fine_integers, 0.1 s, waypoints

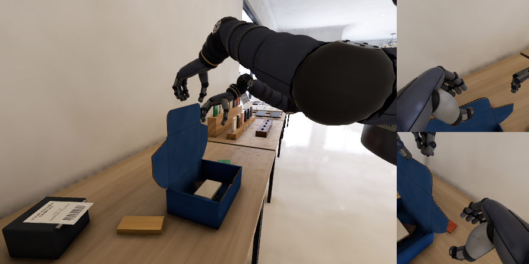R 617 -136 1061, 7 45 -89, 95 24 19, 63, tips 15 8 124, 21 86 126, 4 86 126, -12 86 122, -28 89 109. L 650 26 1170, 11 -36 -93, -97 15 -17, 36, tips 15 -22 124, 21 -72 125, 4 -72 126, -12 -73 122, -27 -75 109. Base. Camera 456 640 1228, 27 -93 -26, -96 -28 0
61672,-13644,106053,-17141,-22919,-6057,6314,1508,767,12447,2134,8581,12570,369,8581,12566,-1217,8594,12191,-2769,8859,10915,65034,2557,116970,18761,-22649,5320,3558,1464,-2164,12429,2092,-7216,12525,413,-7229,12558,-1240,-7270,12165,-2729,-7484,10902,0,0,0

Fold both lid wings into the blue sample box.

61722,-13643,105968,-17232,-22848,-6029,6327,1514,726,12448,2131,8641,12568,367,8591,12569,-1215,8611,12192,-2760,8857,10916,65058,2700,116980,18810,-22588,5316,3593,1475,-2130,12434,2088,-7209,12556,415,-7246,12563,-1242,-7265,12168,-2724,-7470,10901,3,0,13
